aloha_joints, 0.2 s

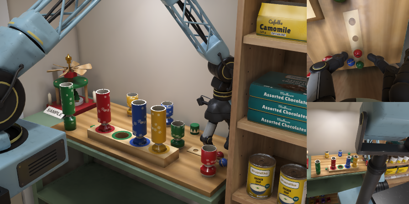R joints 12 51 -17 97 22 37 -22, 694 -292 66, -1 0 -100, 94 -34 -1, 54, tips 0 -40 176, 30 124 157, 0 38 178, -30 125 157. Torso joints 548. Camera -440 -733 717, 79 49 -38, 52 -85 -1
[0.217, 0.886, -0.300, 1.687, 0.392, 0.637, -0.388, 0.36, 0.000, -0.040, 0.176, 0.030, 0.124, 0.157, 0.000, 0.038, 0.178, -0.030, 0.125, 0.157, 0.548]

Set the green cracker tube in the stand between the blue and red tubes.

[0.227, 0.916, -0.287, 1.677, 0.398, 0.613, -0.393, 0.23, 0.000, -0.029, 0.176, 0.030, 0.125, 0.157, 0.000, 0.027, 0.178, -0.030, 0.125, 0.157, 0.548]
